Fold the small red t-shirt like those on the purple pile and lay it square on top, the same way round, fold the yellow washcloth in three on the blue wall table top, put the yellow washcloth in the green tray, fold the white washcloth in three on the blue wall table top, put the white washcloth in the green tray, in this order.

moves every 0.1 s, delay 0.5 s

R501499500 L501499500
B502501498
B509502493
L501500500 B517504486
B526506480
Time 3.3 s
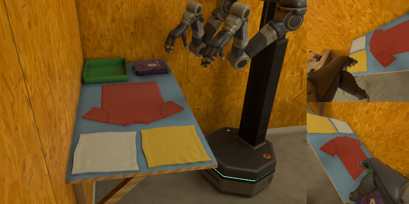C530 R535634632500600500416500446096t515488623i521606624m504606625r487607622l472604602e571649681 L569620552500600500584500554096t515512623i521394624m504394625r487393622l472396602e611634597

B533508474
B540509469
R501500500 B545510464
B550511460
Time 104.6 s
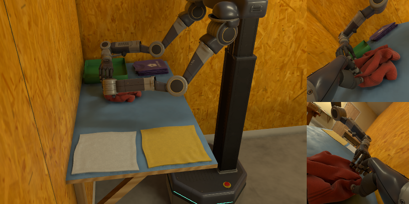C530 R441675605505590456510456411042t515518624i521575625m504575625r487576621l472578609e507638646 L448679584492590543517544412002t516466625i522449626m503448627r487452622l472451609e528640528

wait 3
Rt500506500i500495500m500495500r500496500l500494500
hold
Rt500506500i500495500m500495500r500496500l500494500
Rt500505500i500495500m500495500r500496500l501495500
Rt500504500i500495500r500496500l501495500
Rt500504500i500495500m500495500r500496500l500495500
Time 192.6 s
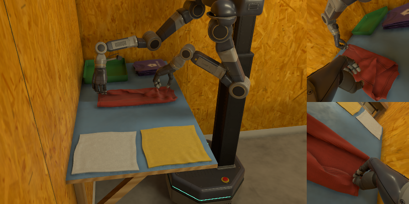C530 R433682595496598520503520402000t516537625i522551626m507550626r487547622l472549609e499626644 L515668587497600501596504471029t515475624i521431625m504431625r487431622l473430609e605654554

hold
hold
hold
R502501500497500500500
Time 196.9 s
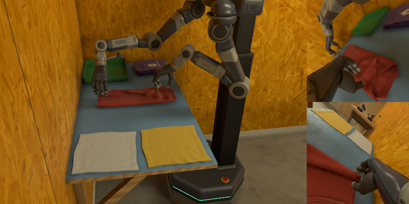C530 R439674575501600495509495401027t515526625i521568625m504567625r487568622l473570609e500624638 L515668587497600501596504471029t515475624i521431625m504431625r487431622l473430609e605654554

R500513506
R499509509501500500500
R499505511
R499502512
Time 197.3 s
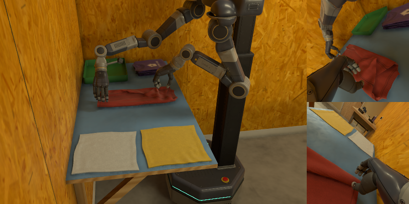C530 R440681570501600493511493401027t515526625i521568625m504567625r487568622l473570609e499620635 L515668587497600501596504471029t515475624i521431625m504431625r487431622l473430609e605654554

R500501512501500501500
R500500508
R501500504
hold
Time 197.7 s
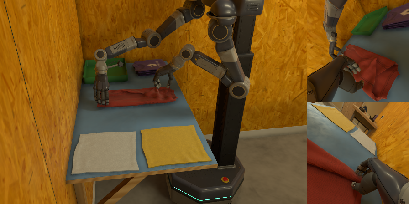C530 R439684574501600494511494401027t515526625i521568625m504567625r487568622l473570609e499620636 L515668587497600501596504471029t515475624i521431625m504431625r487431622l473430609e605654554

hold
R502500499
R503500497500500501500
R503499496500500502500
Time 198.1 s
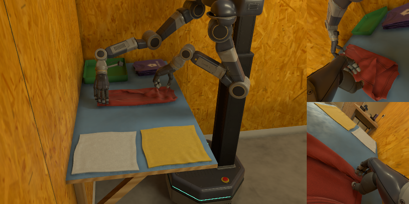C530 R438685577500600495511495401027t515526625i521568625m504567625r487568621l473570609e499622638 L515668587497600501596504471029t515475624i521431625m504431625r487431622l473430609e605654554

R504499495
R504499493499500501500
R503500493
R503500494500500501500
R502499494
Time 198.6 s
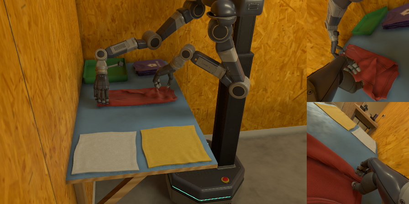C530 R439685576499600495511495401027t515526625i521568625m504567625r487568621l473570609e500624638 L515668587497600501596504471029t515475624i521431625m504431625r487431622l473430609e605654554

hold
hold
hold
R503487501500502500500
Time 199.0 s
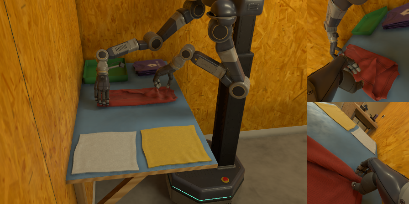C530 R439685573498600494511495401027t515526625i521568625m504567625r487568621l473570609e501624636 L515668587497600501596504471029t515475624i521431625m504431625r487431622l473430609e605654554

R505477501501504500500
R508477503501507500500
R510480506501510500500
R514483510501512499500
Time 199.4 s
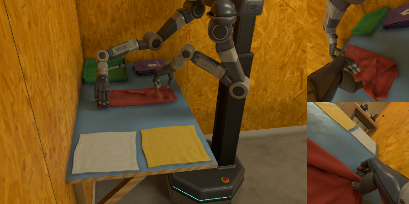C530 R439685572497600494511495401027t515526625i521568625m504567625r487568621l473570609e501623636 L515668587497600501596504471029t515475624i521431625m504431625r487431622l473430609e605654554

R518485514500513499500
R522488519500513499500
R525489522500513498500
R527492525500513498500
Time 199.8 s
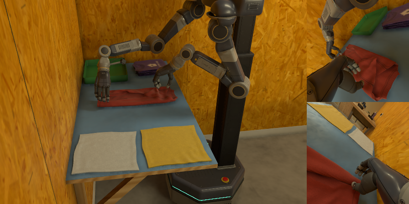C530 R442676573497600496501496400027t515526625i521568625m504567625r487568621l473570609e506632639 L515668587497600501596504471029t515475624i521431625m504431625r487431622l473430609e605654554

R528494526500512499500
R526496525500510499500
R521498522500508499500
R512500513
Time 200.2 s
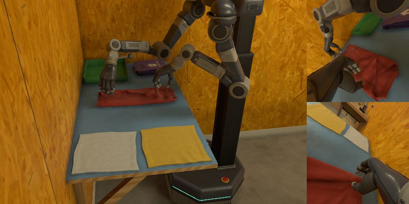C530 R450671579497600497483496402027t515526625i521568625m504567625r487568621l473570609e517645646 L515668587497600501596504471029t515475624i521431625m504431625r487431622l473430609e605654554

R504500504
hold
hold
R501499500500500500500
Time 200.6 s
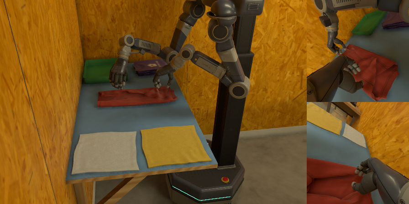C530 R462668591498600496464496407027t515526625i521568625m504567625r487568621l473570609e529653652 L515668587497600501596504471029t515475624i521431625m504431625r487431622l473430609e605654554

hold
R506500504500501500500t500492500i500508500m500508500r500508500l500508500 L502499499t500509500i500491500m500491500r500491500l500492500
R515500509500503500500t500490500i500510500m500510500r500510500l500509500 L504500497500502500500
R523499514500504500500l500508500 L505500495500504500500l500493500
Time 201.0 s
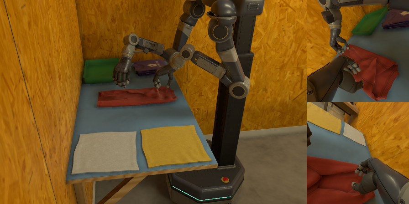C530 R463668592499600496464496407027t515526625i521567625m504567625r487568621l473570609e530653653 L514668587497600501596504471029t515475624i521431625m504431625r487431622l473430609e605654554

R528499517500505500500 L506499495500504500500
R531500519500506500500 L507500494500505500500
R534500520500506500500 L507502494500506500500
R536500521501506500500 L508502495500506500500
